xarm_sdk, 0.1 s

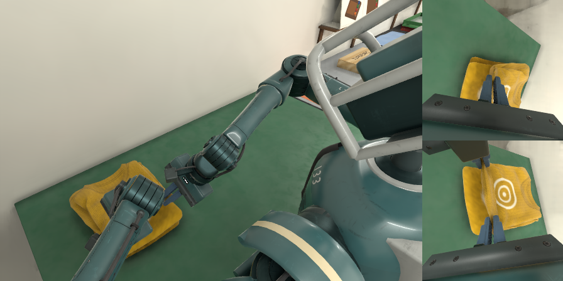R 410 198 91, 46 44 -77, 85 3 53, 6. L 410 332 93, 52 17 -83, 84 3 53, 6. Base. Camera -24 410 638, 61 -50 -62, -65 -76 -1
right.set_servo_cartesian([409.6, 197.7, 91.3, 145.3, -21.0, 106.2])
right.set_gripper_position(46)
left.set_servo_cartesian([409.9, 331.9, 92.7, 147.3, -7.7, 96.6])
left.set_gripper_position(47)
base.move(0.0, 0.0, 0.0)

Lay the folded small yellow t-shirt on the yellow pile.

right.set_servo_cartesian([406.2, 197.8, 86.4, 145.4, -21.0, 106.2])
right.set_gripper_position(32)
left.set_servo_cartesian([406.5, 332.1, 87.4, 148.0, -7.8, 96.5])
left.set_gripper_position(35)
